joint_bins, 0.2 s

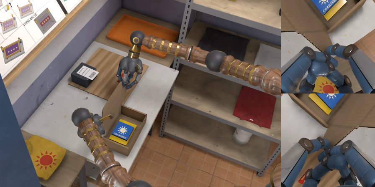R joints 38 63 -63 53 76 -89 9, 848 -340 194, 1 39 -92, 100 -4 0, 0, tips 0 -8 178, -16 0 151, 0 9 170, 25 0 113. L joints 19 67 -77 58 82 -75 36, 848 6 194, 1 -39 -92, -100 -3 1, 0, tips 0 8 178, -15 0 152, 0 -9 170, 25 0 113. Torso joints 523. Base. Camera 381 783 1555, 21 -62 -76, -92 -40 7

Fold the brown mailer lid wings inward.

138 120 129 147 123 129 158 0 128 128 128 128 128 128 128 128 128 128 128 128 137 123 127 146 119 133 163 0 128 128 128 128 128 128 128 128 128 128 128 128 128 128 128 128
